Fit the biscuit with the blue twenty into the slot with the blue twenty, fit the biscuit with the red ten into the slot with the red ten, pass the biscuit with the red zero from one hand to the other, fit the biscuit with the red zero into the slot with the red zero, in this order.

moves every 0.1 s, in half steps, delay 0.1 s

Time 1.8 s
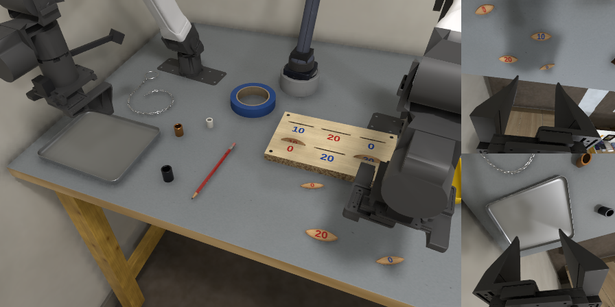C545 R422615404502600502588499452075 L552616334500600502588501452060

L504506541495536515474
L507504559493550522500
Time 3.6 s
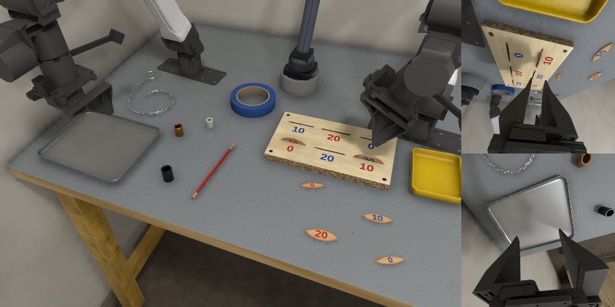C545 R422615404502600502588499452075 L561624382454587518462499407023

hold
L498508505
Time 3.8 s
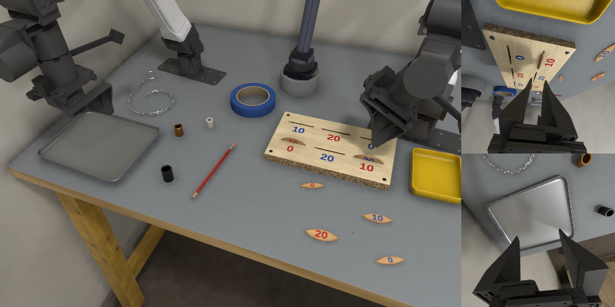C545 R422615404502600502588499452075 L561625382454587519461499408023

hold
hold
L499506504
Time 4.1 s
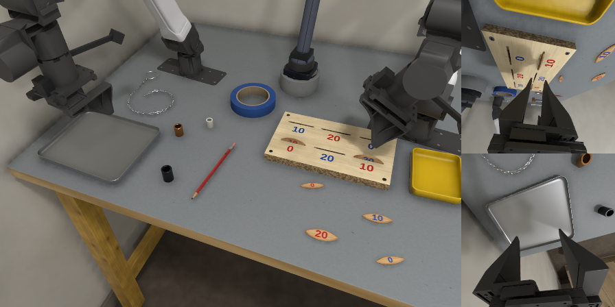C545 R422615404502600502588499452075 L561626382454587519461499408023

L501524504503504497500
L503542503506506494500
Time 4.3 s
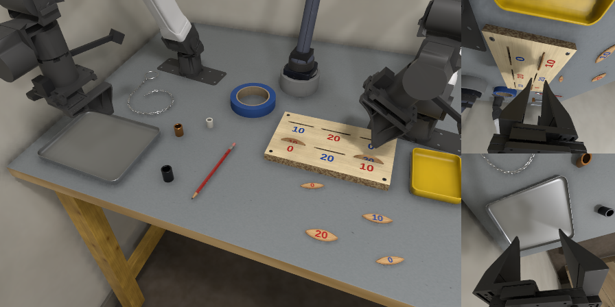C545 R422615404502600502588499452075 L561626383454587519461499408023

L504552501507506491500
L504546501506504494500
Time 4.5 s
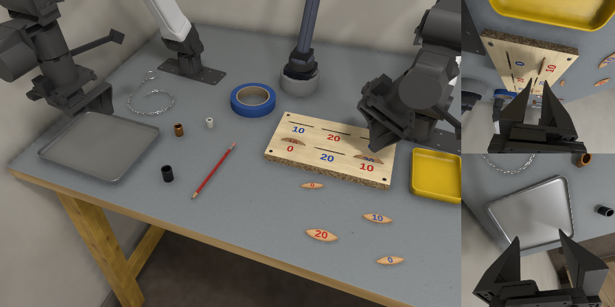C545 R422615404502600502588499452075 L561630383456587522459502409023

L503536501502504495500
L503524501
